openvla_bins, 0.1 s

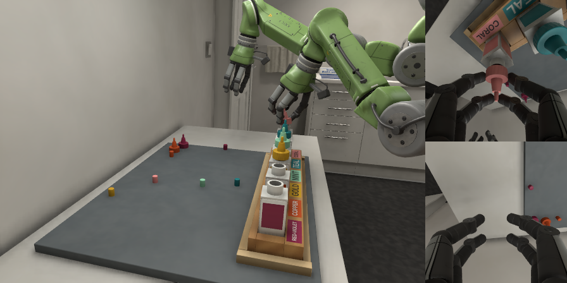R 75 -183 1056, -22 88 43, -40 31 -86, 33, tips 18 -24 146, 18 24 146, -18 24 147, -18 -25 147. L 195 -76 859, -28 74 62, -80 18 -57, 29, tips 18 23 146, 18 -22 146, -18 -9 142, -18 10 142. Base. Camera 355, 2 -95 -31

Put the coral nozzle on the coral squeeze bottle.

128 128 128 128 128 128 66 128 128 128 128 128 128 128 128 128 128 128 128 129 129 127 129 128 129 28 128 128 128 128 128 128 128 128 128 128 128 128 128 128 128
